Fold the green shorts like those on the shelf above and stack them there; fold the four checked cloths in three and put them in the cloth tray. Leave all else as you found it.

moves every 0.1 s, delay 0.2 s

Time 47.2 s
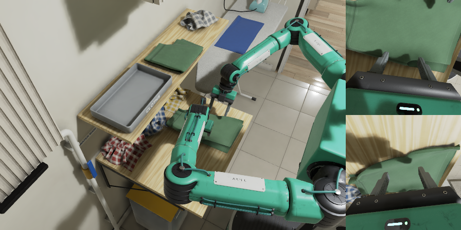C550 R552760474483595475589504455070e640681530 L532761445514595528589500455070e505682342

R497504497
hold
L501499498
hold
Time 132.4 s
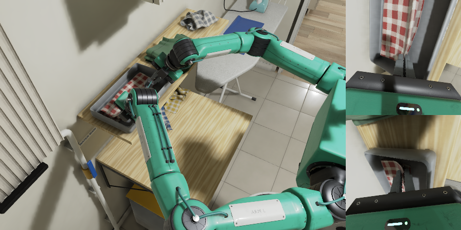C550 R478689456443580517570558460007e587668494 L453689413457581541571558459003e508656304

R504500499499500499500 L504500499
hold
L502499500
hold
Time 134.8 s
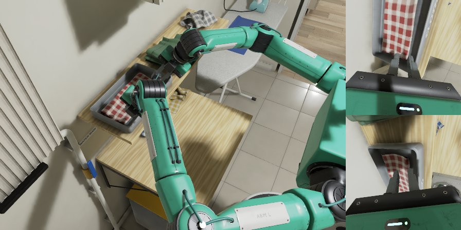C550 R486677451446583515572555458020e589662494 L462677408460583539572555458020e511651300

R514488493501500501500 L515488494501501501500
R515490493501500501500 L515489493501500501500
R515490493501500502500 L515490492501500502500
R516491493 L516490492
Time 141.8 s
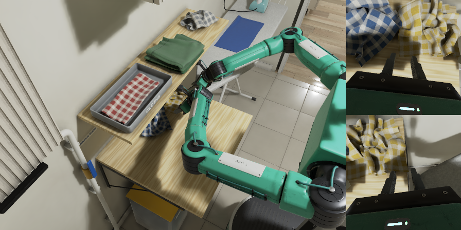C550 R521764523446580526544500590036e639692529 L503764486450579534557500582037e520700376

R493509503501500501500 L492508503501499501500
R495507501 L495508502
R497505500 L498506501
R498502500 L499503500
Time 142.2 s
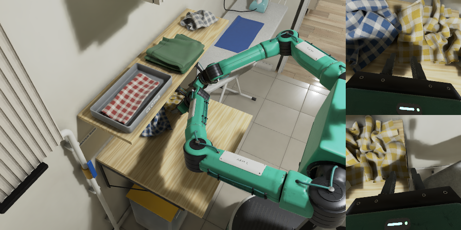C550 R518768524445579527544500590036e636694527 L500768488449579535556500583037e522701378

hold
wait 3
R500499499 L500500499
R500500499 L499501499
R499501499 L499501500
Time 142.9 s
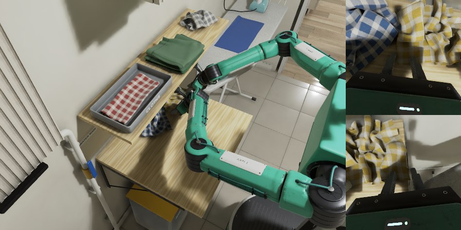C550 R517769525445579527544500590036e635695527 L500768488449579535556500583037e522702379

L499501500
R499500499 L499501499
R499501500 L499501499
L498502499
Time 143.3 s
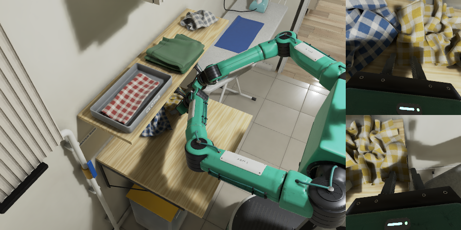C550 R517769525445579527544500590036e635695527 L499769489449579535556500583037e522702379

R499501499
hold
R500501499
hold
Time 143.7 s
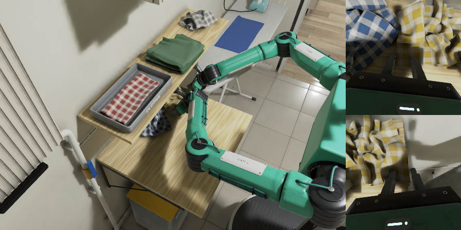C550 R517770525445579527544500590036e634696527 L499769489449578535556499583037e523703379

hold
R500501499500500499464 L500502499499500500463
hold
hold
hold
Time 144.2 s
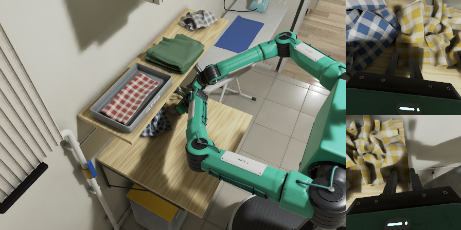C550 R516770525445579527544500590009e634696527 L499769489449578535556500583006e523703380

R500501499 L499502498
R500502499
L499503498
hold
R500502499500500500500
hold
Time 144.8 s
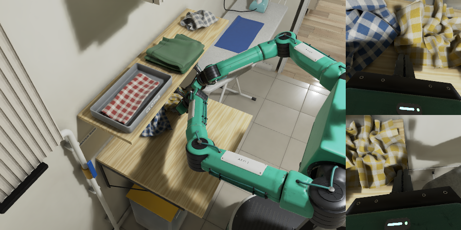C550 R516770525445579527544500590002e634696526 L499769489449578535556500583002e523703380

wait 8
R503501497 L501502496
R507500495 L504501494
R512497491 L507498491
R516494488 L510495488500501499500
R519490485500499500500 L513491486
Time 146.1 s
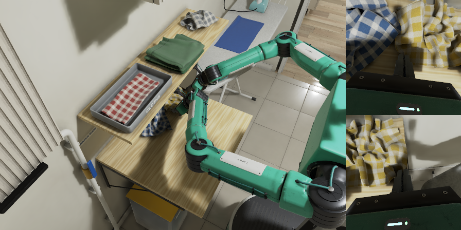C550 R520769523445579527544500590002e636696527 L501769487449579535556500583002e522703378

R521488483 L515488484500501500500
R522487483500499500500 L517487482
R521486483 L517486481499501500500e492492489
R520485482500499499500 L518486481499501499500e492490489
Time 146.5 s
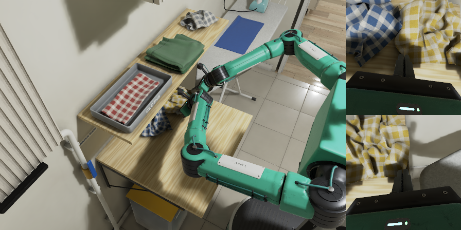C550 R528765516444579526543500590002e643694530 L507765480450579536558500582002e518701372

R520485482500498499500 L518485481e492491487
R520485483 L518485480500501499500e493494489
R519484484 L517484481e493492488
R518483484500499499500 L517483481499501500500
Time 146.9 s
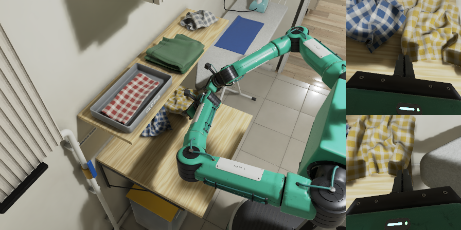C550 R537759510444579525541500591002e650691531 L515759472451580536559499581002e514697366

R516481484 L515481481499501500500
R514479485499499499500 L513479482
R512477486 L511477484500501499500
R510475487500499499500 L510475486
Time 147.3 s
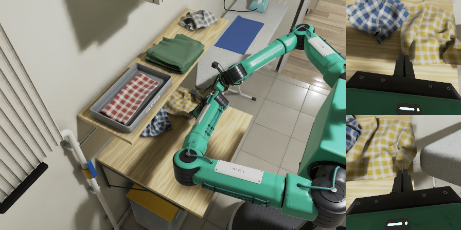C550 R543750504445580524540500592002e654688532 L521751465452580536560500580002e511693361

R509474487500499499500 L508474486499501499500e495483492
R508473488 L508473487
R506472490500499499500 L506472488499501499500
R505472491e498486500 L505472490
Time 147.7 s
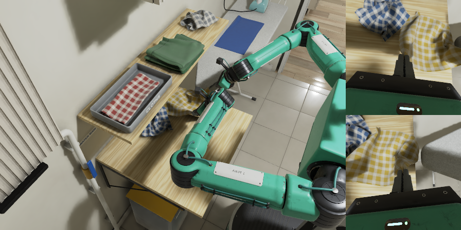C550 R546741499445581523539500592002e657684533 L524741460453581536561500579002e509687357

R504472490499499499500e497485500 L503471491499500499500
R502471491499500499500 L502471491499500499500
R501471493 L501471492
R499469494500499499500 L499470494499501499500
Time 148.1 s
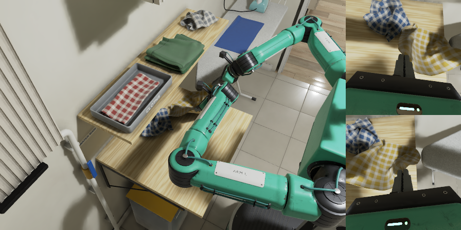C550 R548728496447582522538500592002e657678533 L525728456455582535561500579002e508680355

R497470495499499498500 L497470495e499482495
R495470496499500498500 L495471496499500499500
R494472498 L494471498499500498500
R493475499500500499500 L493475499
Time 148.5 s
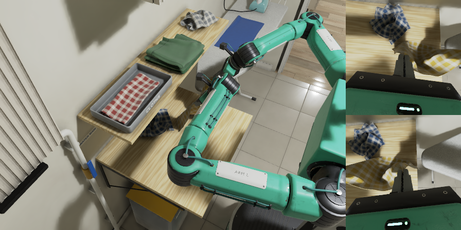C550 R547717494448583521538500593002e654673532 L524717455456583535562500579002e507673353

R493479499500500499500 L494480499
R495484499500500499500 L495485499
R496488499 L496488499499500500500
L498493499
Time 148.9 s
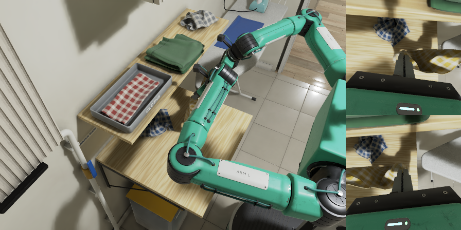C550 R544708495450584521538500593002e651669532 L521709455457584534562500579002e507669352

R500498499 L500497499500500500500
R501499499
hold
hold
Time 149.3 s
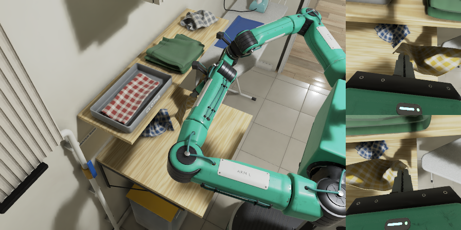C550 R543707495450584521538500593002e651669532 L520707455457584533562500579002e507668352

hold
hold
hold
hold
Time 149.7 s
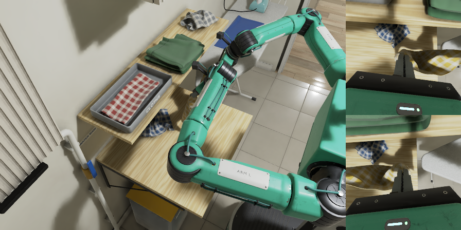C550 R543707495450584521538500593002e651669532 L520707455457584533562500579002e507668352

hold
hold
hold
hold
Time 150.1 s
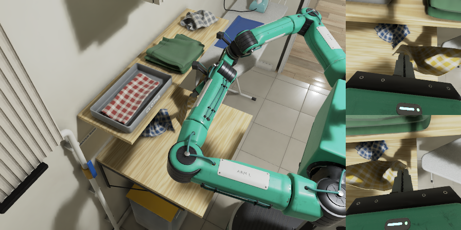C550 R543707495450584521538500593002e651669532 L520707455457584533562500579002e507668352

hold
hold
hold
hold
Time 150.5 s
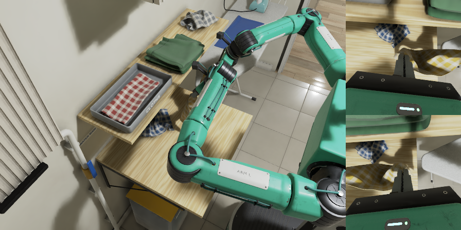C550 R543707495450584521538500593002e651669532 L520707455457584533562500579002e507669352

hold
hold
hold
hold
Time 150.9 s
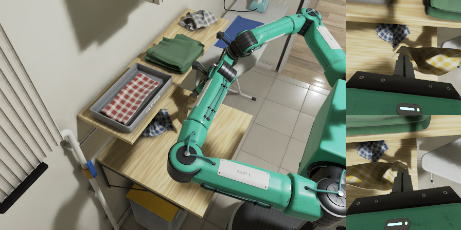C550 R543707495450584521538500593002e651669532 L520707455457584533562500579002e507668352

hold
hold
hold
hold
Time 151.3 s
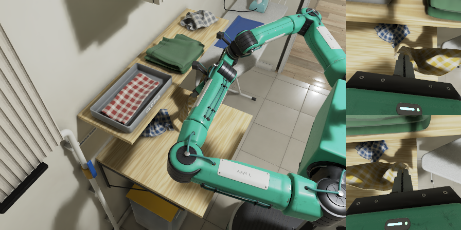C550 R543707495450584521538500593002e651669532 L520707455457584533562500579002e507668352

hold
hold
hold
hold
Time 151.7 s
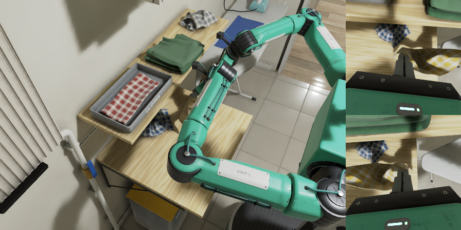C550 R543707495450584521538500593002e651669532 L520707455457584533562500579002e507668352

hold
hold
hold
hold
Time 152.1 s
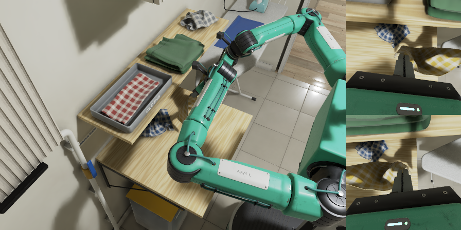C550 R543707495450584521538500593002e651669532 L520707455457584533562500579002e507668352

hold
hold
hold
hold
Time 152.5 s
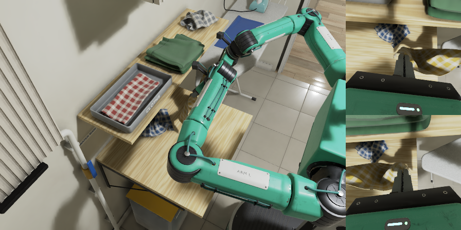C550 R543707495450584521538500593002e651669532 L520707455457584533562500579002e507668352

hold
hold
hold
hold
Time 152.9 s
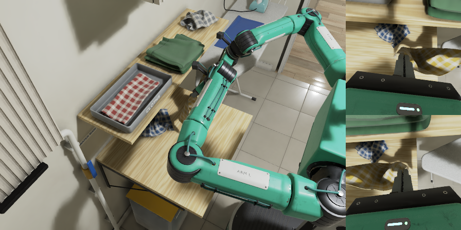C550 R543707495450584521538500593002e651669532 L520707455457584533562500579002e507668352

hold
hold
hold
hold
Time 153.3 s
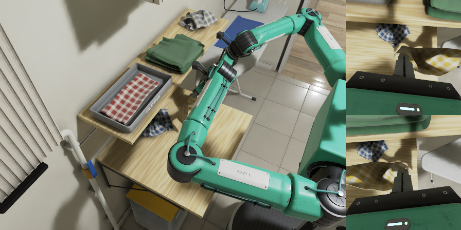C550 R543707495450584521538500593002e651669532 L520707455457584533562500579002e507668352

hold
hold
hold
hold
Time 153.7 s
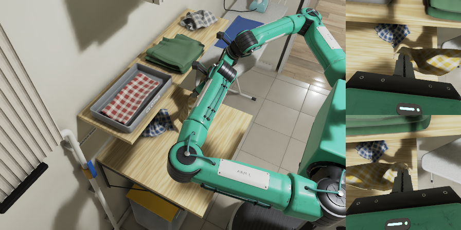C550 R543707495450584521538500593002e651669532 L520707455457584533562500579002e507668352

hold
R503499497499502499500 L500499498500502500500
R506499495498505499500 L499499498500503501500
R510498492498508499500e497494499 L498499497499505502500
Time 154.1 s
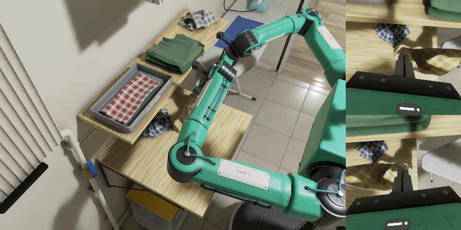C550 R544707495450584521539500592002e651669532 L520707455458584534563500578002e507669352

R513498490497511498500 L497499497498508503500
R516498487495514497500 L496498498498510504500
R518499485494517497500 L496499499498511505500
R519498484494518497500 L496499499498512505500
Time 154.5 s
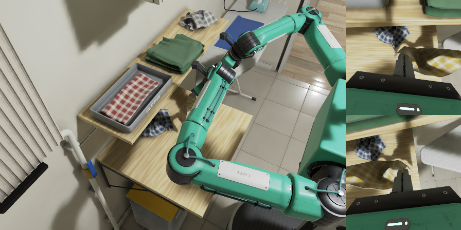C550 R549707491456587524553504585002e650667531 L519707455458583536570505571002e507668349

R519498484494518497500 L496498499498512505500
R519499483494517496500 L497498499498512505500
R519499483495517496500 L498499500498513505500e499496493
R519499482495518497500 L498499501497514505500
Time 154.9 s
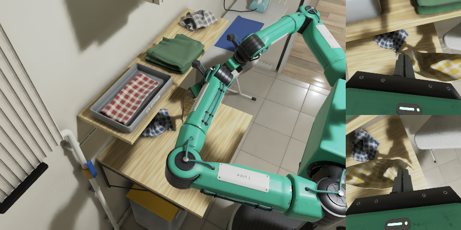C550 R558707484468591526575508566002e646665530 L517707455459581542582513555002e506668346

R519499480496519498500 L498498501496514506500
R518499477497519498500 L498499502495515508500
R517499475497518497500 L499499504495515509500
R516499473497518497500e478492492 L500499505495516509500
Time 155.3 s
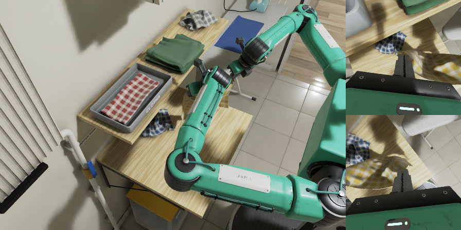C550 R565707477477593528589508545002e641663529 L516707456460580545589523538002e506666344

R515499472497518498500e479485490 L501499506495516508500
R513499471497519498500e479478488 L502499506496516508500
R510499472497519498500e478481487 L503499506496516509500
R507499473498519498500e478480486 L503499507495515509500
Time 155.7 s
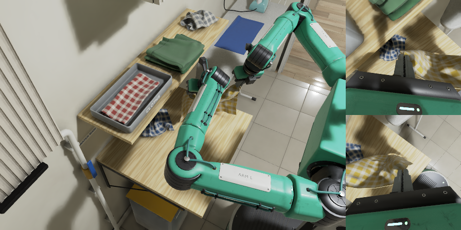C550 R571706466488595529598506520002e632656525 L516707459461578549592536515002e506664345

R505500475499518499500e478477482 L504499507494515509500
R504499475500518500500e477481482 L505499508493515510500
R503500474501519500500e474488482 L506500509493515510500
R500500474501519500500 L507499511494515510500
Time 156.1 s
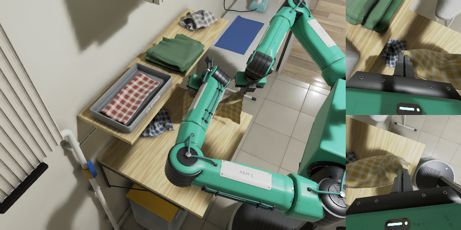C550 R573707455497595530600505493002e623647518 L517707463462577551587549491002e507662348

R498500475501518500500 L507500510494514510500
R498500478500516500500 L507500509495512509500
R498500481500513500500 L506500508496511507500
R498500486500510500500 L505499507497508505500
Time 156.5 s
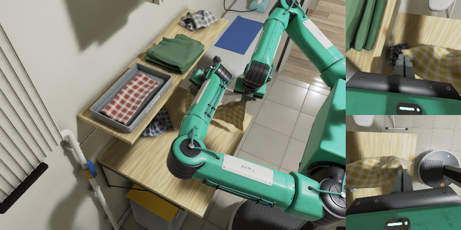C550 R572707444506595531593505465002e612644510 L520707468461576552574559468002e509659352

R498500490501507500500 L504499505497506504500
R500500494 L503499502
R501500497500501501500
R501499499
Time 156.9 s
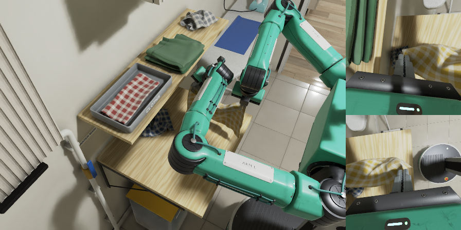C550 R571707441509595531590505457002e607643506 L521707470462576552568561461002e510658354

hold
hold
hold
R501499500
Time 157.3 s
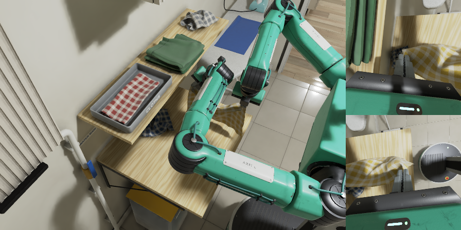C550 R571707441508595531590506457002e608643506 L521707470462576552568561461002e510658354

hold
R501500500
hold
hold
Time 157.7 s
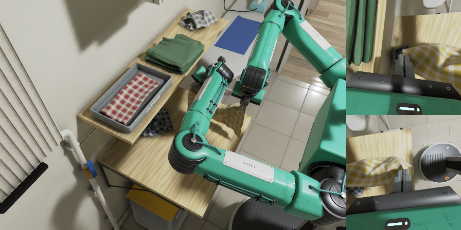C550 R571707441508595531590506457002e608643507 L521707470462576552568561461002e510658354

R501499499
hold
hold
hold
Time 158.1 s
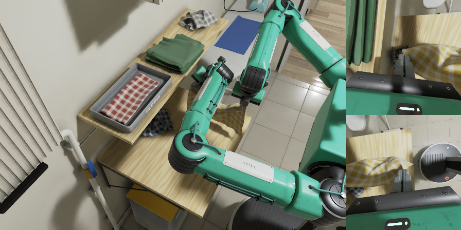C550 R571707441508595531590506457002e608644507 L521707470462576552568561461002e510658354

hold
hold
hold
hold
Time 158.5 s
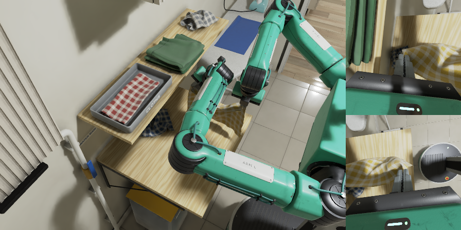C550 R571707441508595531590506457002e608644507 L521707470462576552568561461002e510658354

hold
hold
hold
hold
hold
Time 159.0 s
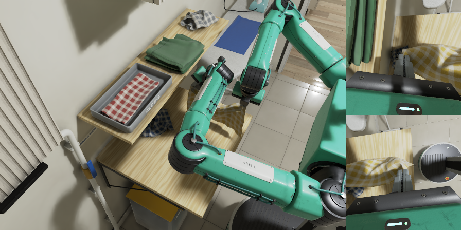C550 R571707441508595531590506457002e608644507 L521707470462576552568561461002e510658354

R503499498
R505499497
R506499496 L500499500
R506499496
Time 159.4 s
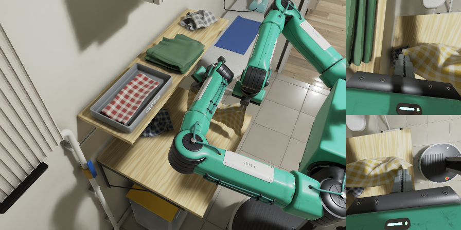C550 R572707441508595531590506457002e608643507 L521707470462576552568561461002e510658354

R506499496
R505499497
R505499497
R506499496
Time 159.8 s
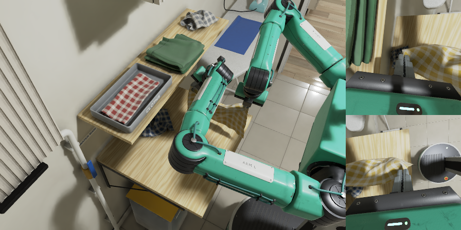C550 R574707439508595531590506457002e608643506 L521707470462576552568561461002e510658355

R506499496 L500499499
R506499496
R506500496 L500499500
R506500496
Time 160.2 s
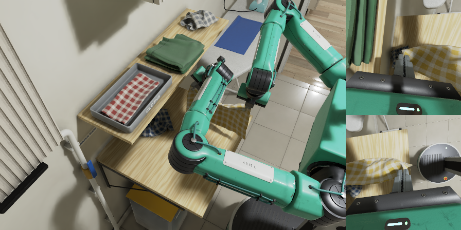C550 R576707438508595531590506457002e608643506 L521707470462576552568561461002e510658354

R506499497
R506499497
R506499496
R505499496 L500499499
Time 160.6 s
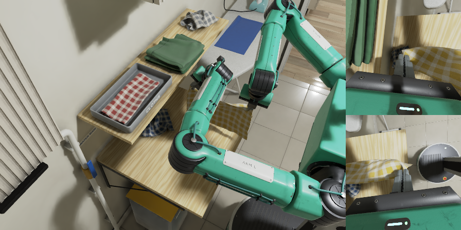C550 R578707437508595531590506457002e607642506 L521707470462576552568561461002e510658355

R505499496
R506500496
R506500496e500497499 L500499500
R500499500e500502501 L501499499
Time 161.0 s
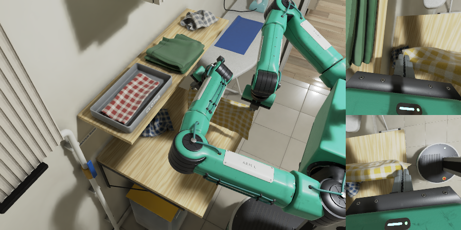C550 R580707436508595531590506457002e607642505 L521707470462576552569561461002e510659355

hold
R500500500
hold
hold
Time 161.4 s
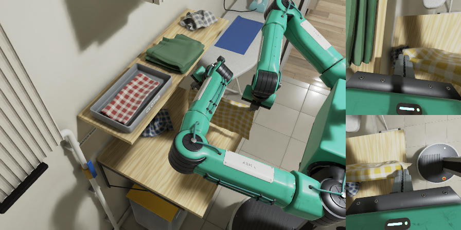C550 R580707436508595531590506457002e607642505 L521708470462576552569561461002e510658355

hold
hold
hold
hold
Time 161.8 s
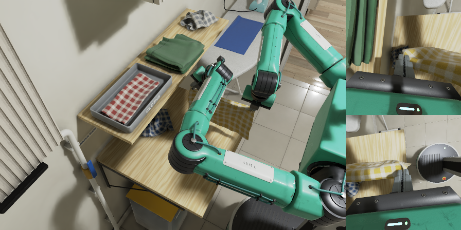C550 R580707436508595531590506457002e607642505 L521707470462576552569561461002e510658355

hold
hold
hold
hold
